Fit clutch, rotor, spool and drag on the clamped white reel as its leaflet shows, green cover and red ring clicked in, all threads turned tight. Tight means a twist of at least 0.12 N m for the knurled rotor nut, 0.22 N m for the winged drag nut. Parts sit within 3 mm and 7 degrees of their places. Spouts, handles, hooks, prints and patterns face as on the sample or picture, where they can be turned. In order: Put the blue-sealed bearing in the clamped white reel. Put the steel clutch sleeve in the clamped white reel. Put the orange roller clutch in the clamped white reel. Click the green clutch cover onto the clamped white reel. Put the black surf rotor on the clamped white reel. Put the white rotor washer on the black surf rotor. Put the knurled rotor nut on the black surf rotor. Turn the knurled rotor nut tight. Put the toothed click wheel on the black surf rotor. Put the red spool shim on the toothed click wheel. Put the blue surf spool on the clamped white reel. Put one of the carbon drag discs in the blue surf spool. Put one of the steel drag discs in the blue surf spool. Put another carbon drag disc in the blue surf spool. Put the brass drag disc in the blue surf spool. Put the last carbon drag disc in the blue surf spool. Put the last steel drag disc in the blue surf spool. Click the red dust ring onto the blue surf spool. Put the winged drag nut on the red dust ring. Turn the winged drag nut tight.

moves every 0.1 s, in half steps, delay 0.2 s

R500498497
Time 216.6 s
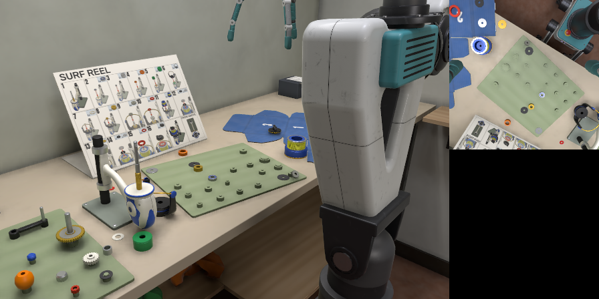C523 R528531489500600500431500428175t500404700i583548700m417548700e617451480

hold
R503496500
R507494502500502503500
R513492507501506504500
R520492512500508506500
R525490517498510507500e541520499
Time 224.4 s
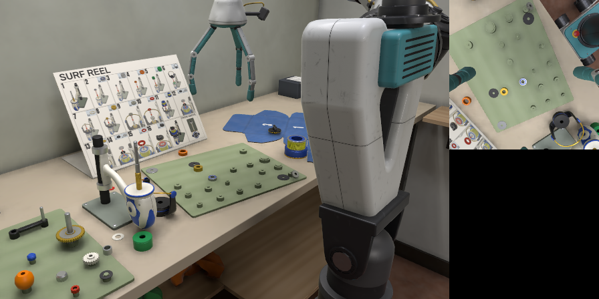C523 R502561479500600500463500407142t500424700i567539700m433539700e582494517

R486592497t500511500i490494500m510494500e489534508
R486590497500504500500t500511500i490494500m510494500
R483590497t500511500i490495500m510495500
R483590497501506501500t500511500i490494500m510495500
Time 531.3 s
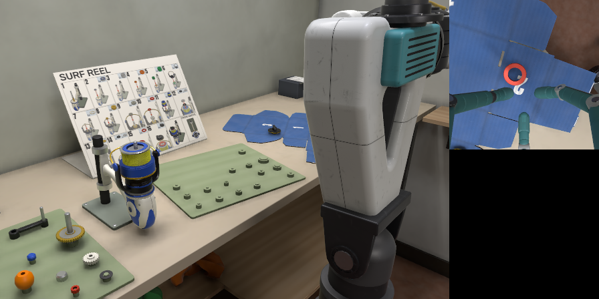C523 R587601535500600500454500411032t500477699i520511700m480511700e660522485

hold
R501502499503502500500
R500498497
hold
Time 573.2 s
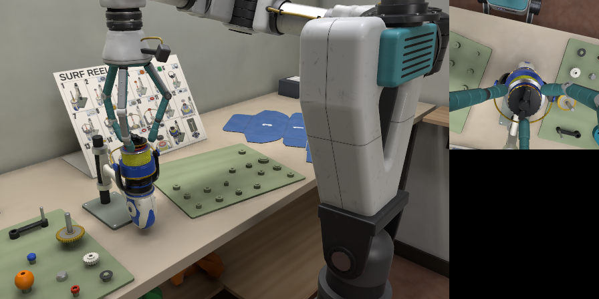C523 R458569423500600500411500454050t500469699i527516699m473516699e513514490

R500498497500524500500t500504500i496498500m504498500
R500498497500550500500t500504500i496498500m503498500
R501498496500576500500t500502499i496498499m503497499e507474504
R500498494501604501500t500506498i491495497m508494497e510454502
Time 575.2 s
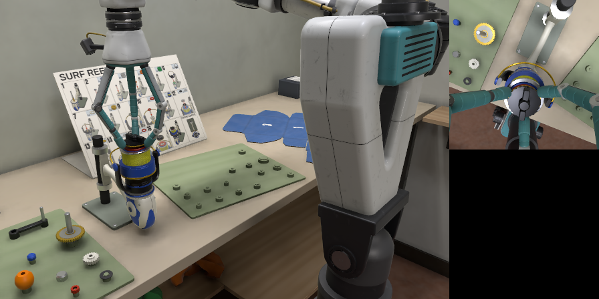C523 R458569423500600499583500555038t500475699i522513699m478513699e516499490

R500498497500640500500
R500498497500640500500
R500498497500640500500
R500498497500640500500e509462489
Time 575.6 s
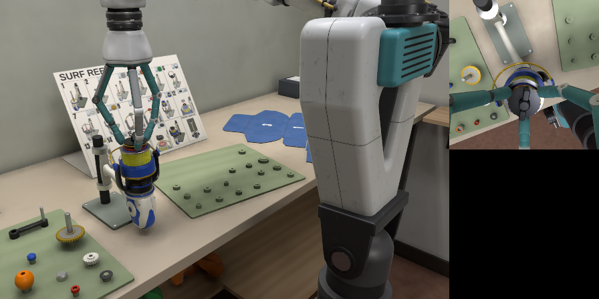C523 R458569423500600499597500477038t500475699i522513699m478513699e518494489

R500498497500642500500
R500498497500642500500
R500498497500642500500
R500498497500640500500
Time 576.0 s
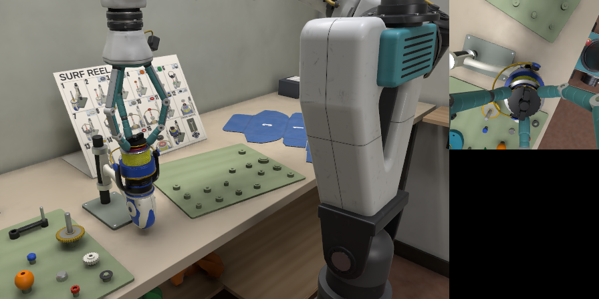C523 R458569423499600499550500413038t500475699i522513699m478513699e519488487

R500498497500632500500
R500498497500596500500
R500498497
hold
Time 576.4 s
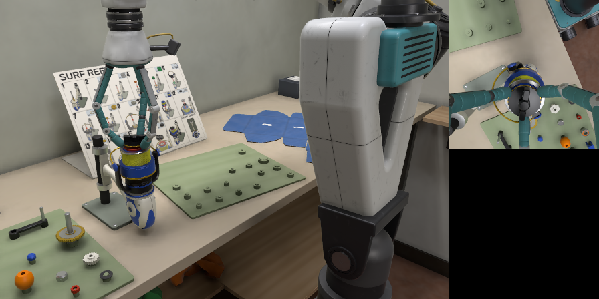C523 R458569423499600500472500404038t500475699i522513699m478513699e521481485

hold
hold
hold
R500498497500496500500t500505499i493496498m507496498
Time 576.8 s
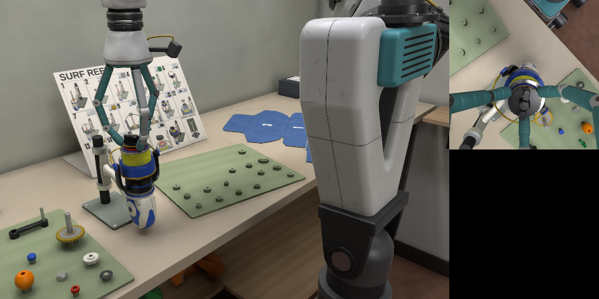C523 R458569423499600500451500413038t500475699i522513699m478513699e521480484

R500498497500490500500t500500499i500500501m500500501
R500498497500466500500t500499500i501500500m499500500
R500498497500440500500t500499500i501501500m499501500
R500498497500410500500t500498500i502501499m499501499
R500498497500388500500t500497500i502501500m498502500
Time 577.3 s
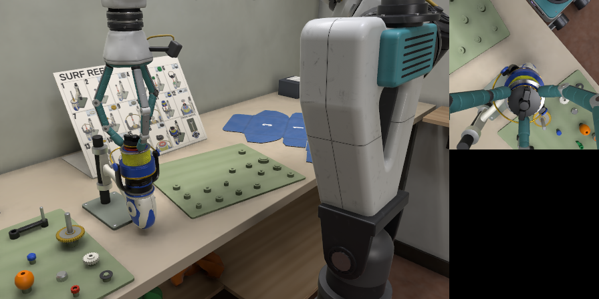C523 R458569423499600500457500410041t500473699i523514700m477513700e521480484

R500498497500374500500t500497500i503501500m498502500
R500498497500370500500m498502500
R500500497501368501500m498501500
R500500497501368501500t500499500i501501500
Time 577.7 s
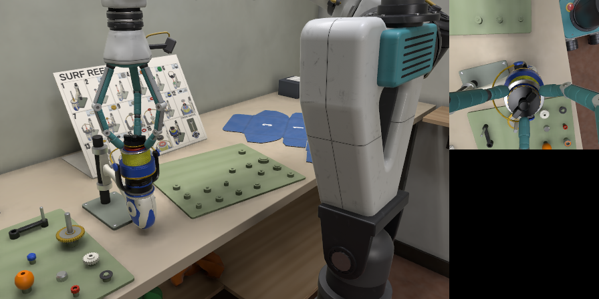C523 R458569423499600499514499401046t500470699i526515699m475515699e520486487

R500498494501368501500
R499498496501368499500e491528506
R499498496501368499500t500499501
R500498497500368500500
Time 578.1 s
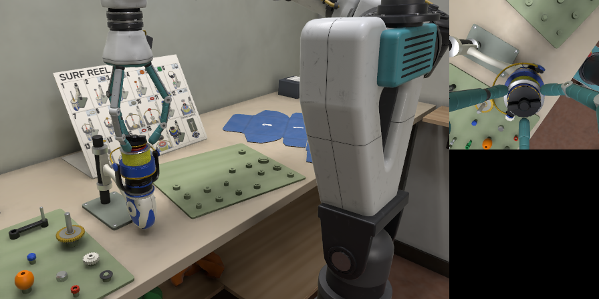C523 R458569423500600499579500438050t500469699i527516699m473516699e518492489

R501498496500368500500
R501500499500368500500
R500498497501368501500
R500498497500368500500
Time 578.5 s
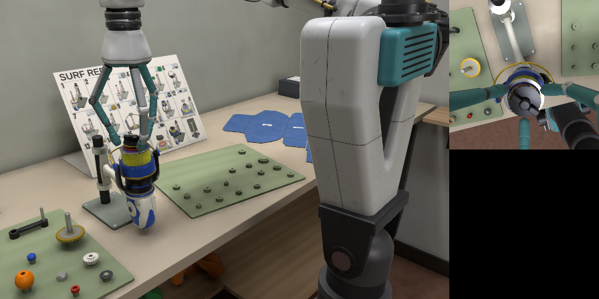C523 R458569423501600499600499510051t500468700i527516699m473516699e517496489

R500498497500368500500
R500500497500368500500
R500500497500368500500e499518504
R500498497500368500500
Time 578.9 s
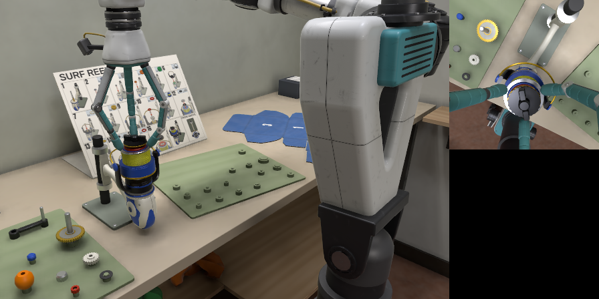C523 R458569423501600500565500576051t500468700i527516699m473516699e516501490

R501498496500368500500
R501498496500368500500
R500498497500368500500
R500498497500368500500
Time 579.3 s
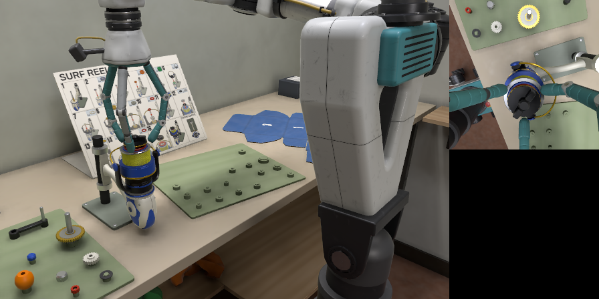C523 R458569423501600500494500600051t500468700i527516699m473516699e515504490

R500498497500370500500
R500500497500370500500
R500498497500368500500
R501498496500368500500
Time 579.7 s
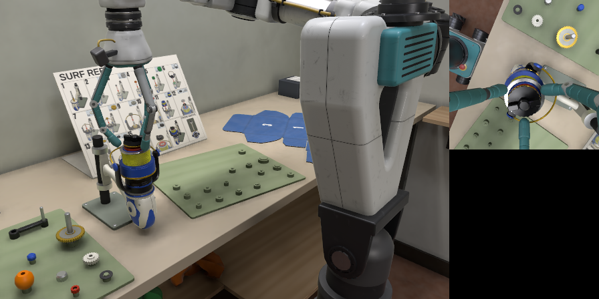C523 R458569423500600500426500568051t500468700i527516699m473516699e514507490

R500498497500368500500
R500498497500374500500
R500498497500410500500
hold
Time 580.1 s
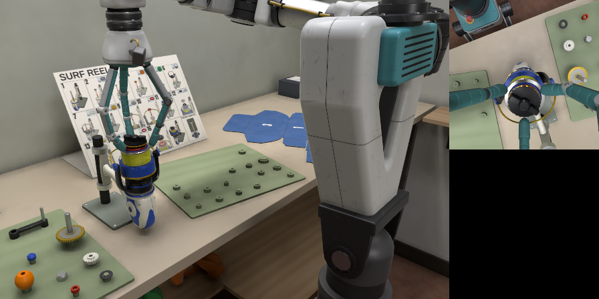C523 R458569423500600500400500498051t500468700i527516699m473516699e514510490

hold
R500500497501496501500
hold
hold
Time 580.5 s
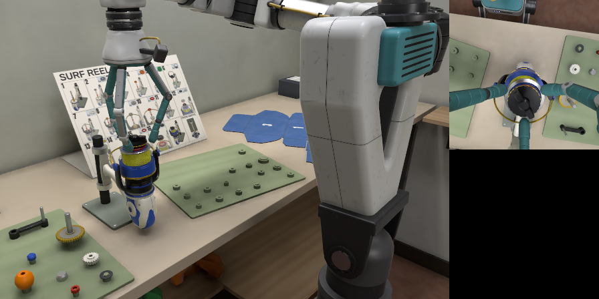C523 R458569423500600500408500460051t500468700i527516699m473516699e514511490

R500498497
R500498497500502500500t500506500i496498500m504498500
R500498497500504500500
R500498497500508500500t500506500i496498500m504497500
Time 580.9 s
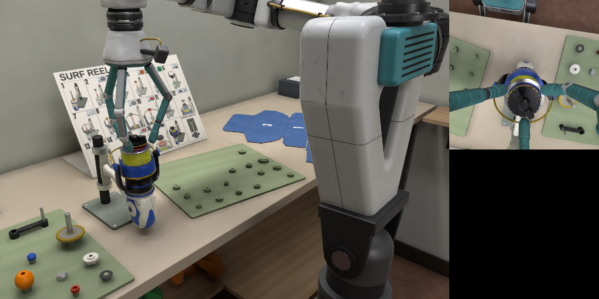C523 R458569423499600500409499459050t500468700i527516699m473516699e514511490

R500498497500516500500t500501499i496498500m504497500
R500498497500536500500t500502499i499500500m500499500
R500498497500564500500t500506498i495497498m505497498e501486499
R500498497500592500500t500511498i489494497m510494497
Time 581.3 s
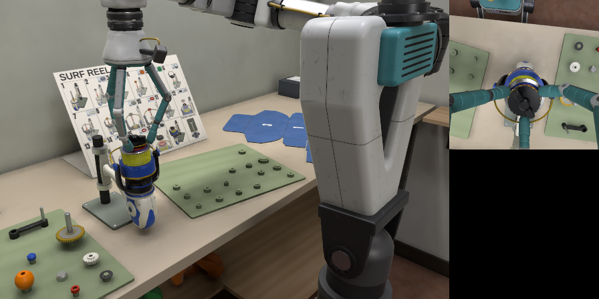C523 R458569423499600500406499465042t500472700i524514700m477514700e514511491

R500498497500614500500t500513497i486492496m514492496
R499498496500628500500m512491496
R499498496500636500500m512491496
R499498496500640500500
